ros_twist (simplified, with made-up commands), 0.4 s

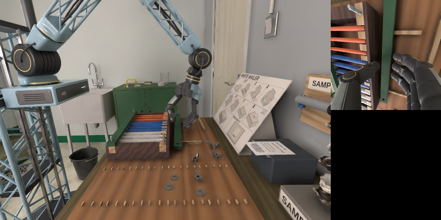R 681 -82 67, -31 4 -95, 94 -10 -31, 33, tips 0 -29 176, 30 27 178, 0 27 178, -30 27 179. Camera 595 -820 322, 3 96 -27, 100 -4 -5

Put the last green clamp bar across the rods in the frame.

twist: {linear: {x: 0.008, y: -0.001, z: -0.047}, angular: {x: 0.00, y: 0.00, z: 0.00}}
gripper: {position: 0.033}
thumb: {thumb_x: 0.000, thumb_y: 0.000, thumb_z: 0.000}
index: {index_x: 0.000, index_y: 0.000, index_z: 0.000}
middle: {middle_x: 0.000, middle_y: 0.000, middle_z: 0.000}
ring: {ring_x: 0.000, ring_y: 0.000, ring_z: 0.000}
